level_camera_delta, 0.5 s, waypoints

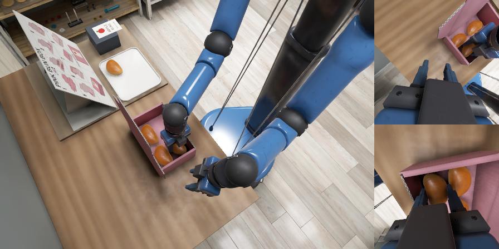R -21 919 383, 0 100 0, -83 0 -55, 48. L 36 779 208, -45 88 13, 28 0 96, 40. Base. Camera 1866, 2 89 45, 100 -2 0

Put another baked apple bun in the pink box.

R500523500500500500512 L500500500 B500500500
